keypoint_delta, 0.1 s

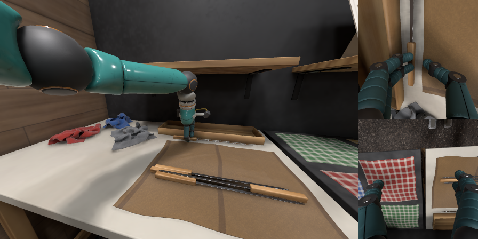R 349 44 78, 0 100 0, -97 0 24, 126, tips 0 -75 146, 12 74 147, -12 74 147. L 41 221 478, 8 95 30, -22 30 -93, 16, tips 0 17 146, 12 -17 147, -12 -15 146. Base. Head 13 17. Camera 248, 0 29 96, 100 0 0

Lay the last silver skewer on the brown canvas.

R500500500 L501498503499501497501498505t500500500i500501500m500499501 B500500500
